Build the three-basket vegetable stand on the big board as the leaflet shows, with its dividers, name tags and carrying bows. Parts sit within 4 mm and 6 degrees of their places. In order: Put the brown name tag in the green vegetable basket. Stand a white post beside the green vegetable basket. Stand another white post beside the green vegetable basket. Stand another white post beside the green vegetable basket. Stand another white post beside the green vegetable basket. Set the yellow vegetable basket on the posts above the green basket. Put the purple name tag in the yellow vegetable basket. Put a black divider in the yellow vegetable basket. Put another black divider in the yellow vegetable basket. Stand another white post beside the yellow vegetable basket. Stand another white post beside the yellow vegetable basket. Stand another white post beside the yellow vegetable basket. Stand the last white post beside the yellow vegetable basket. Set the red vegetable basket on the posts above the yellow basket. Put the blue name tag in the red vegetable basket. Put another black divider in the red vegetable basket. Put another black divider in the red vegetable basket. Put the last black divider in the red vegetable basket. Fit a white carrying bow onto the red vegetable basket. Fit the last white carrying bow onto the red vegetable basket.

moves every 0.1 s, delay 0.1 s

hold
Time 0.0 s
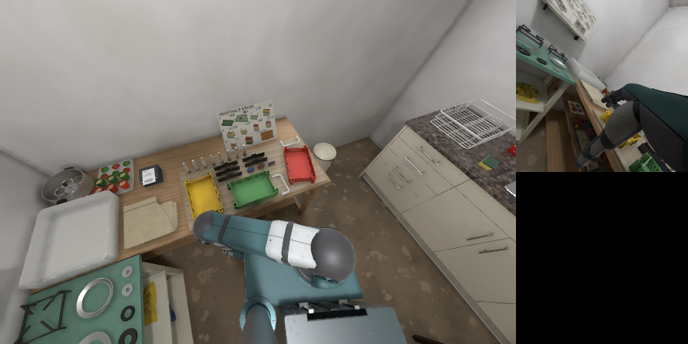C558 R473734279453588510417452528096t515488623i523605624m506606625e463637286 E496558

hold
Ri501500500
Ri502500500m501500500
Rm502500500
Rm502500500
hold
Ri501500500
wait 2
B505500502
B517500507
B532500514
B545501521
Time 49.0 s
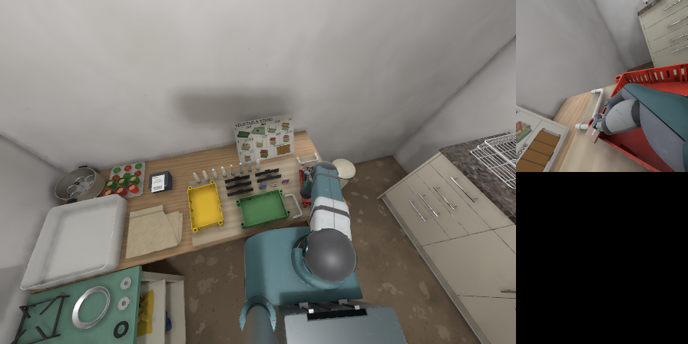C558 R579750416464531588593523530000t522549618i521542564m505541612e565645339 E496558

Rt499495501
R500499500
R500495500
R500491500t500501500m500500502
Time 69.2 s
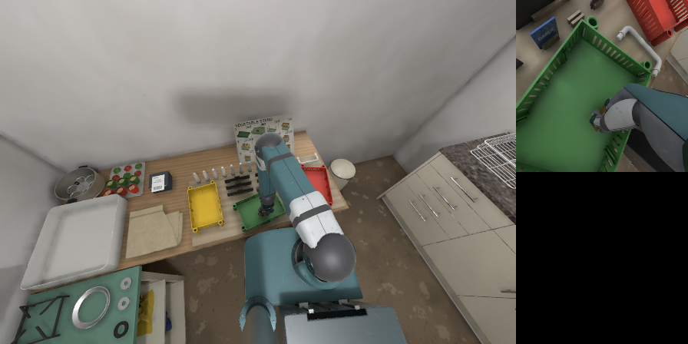C558 R504757339442580485579560514000t529553616i521542563m506538610e511610343 E496558

hold
hold
Rm500501500
hold
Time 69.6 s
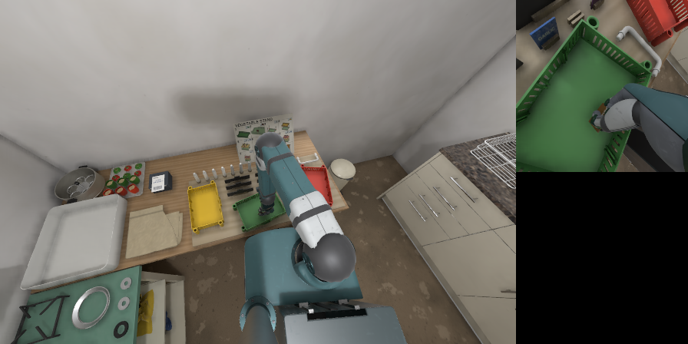C558 R504757339442580485579560514000t527553616i521542563m505541612e511610343 E496558

hold
R503500502500499500500
R506501503501498500500i500500501
R507501503
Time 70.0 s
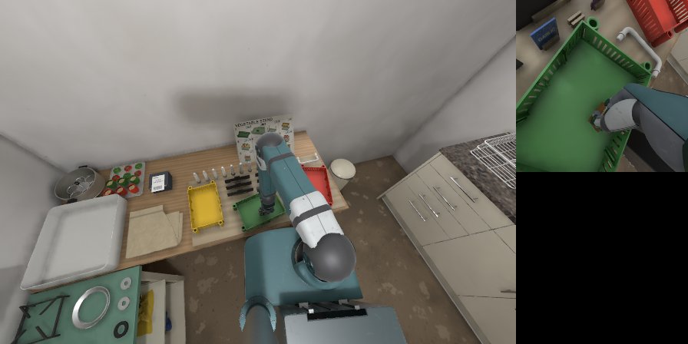C558 R505758340442580485579560516000t527553616i521542563m505541612e512610344 E496558

R506500502500499500500i500500501
R503500502
Rm500499501
R500500500i500501500
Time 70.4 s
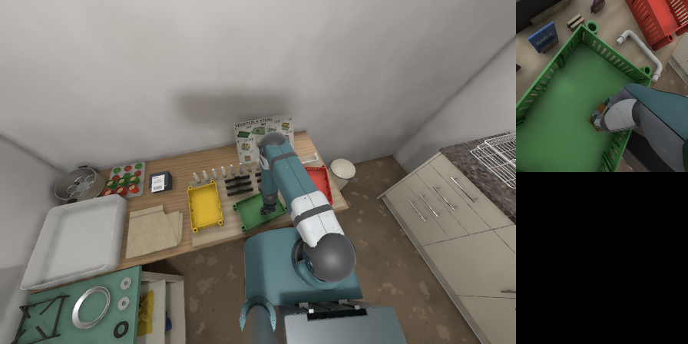C558 R507758340442580484578560516000t527553616i521542564m505541612e514610344 E496558

hold
Rt490502500m500500499
Ri500499500
Rt491502499m500501499
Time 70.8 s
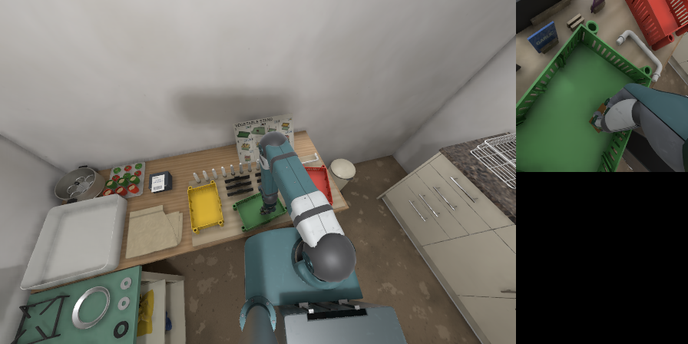C558 R507758340442580484578560516000t523554616i521543564m505540612e514610344 E496558

Rt492502499i500499499m500502500
Rt491502499
Ri500500498m500502501
Rt490502498m500502502
